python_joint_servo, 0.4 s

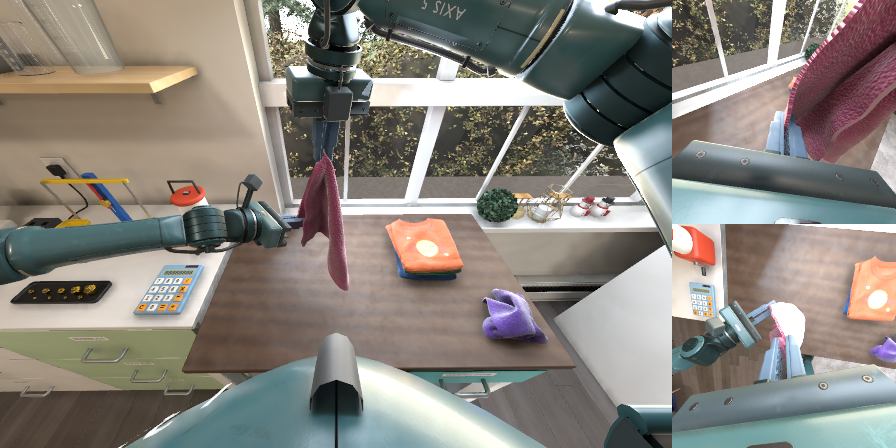R joints 111 12 -84 79 -75 94 49, 477 23 1203, 12 13 -98, 35 -93 -8, 8. L joints 79 56 -98 117 -142 19 43, 507 80 1018, 58 -68 -45, -77 -64 0, 3. Torso joints 445. Base. Head 0 43. Camera 112 0 1378, 73 0 -68, 0 -100 0
right.servo_j([1.940, 0.202, -1.473, 1.372, -1.307, 1.638, 0.861])
right.gripper.move(0.008)
left.servo_j([1.375, 0.971, -1.709, 2.036, -2.482, 0.330, 0.748])
left.gripper.move(0.003)
torso.move(0.445)
base.move(0.000, 0.000, 0.000)
head.move(0.001, 0.753)

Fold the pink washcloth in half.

right.servo_j([1.904, 0.223, -1.459, 1.423, -1.327, 1.609, 0.742])
left.servo_j([1.847, 1.003, -2.138, 2.014, -1.606, 0.240, -0.010])
torso.move(0.447)
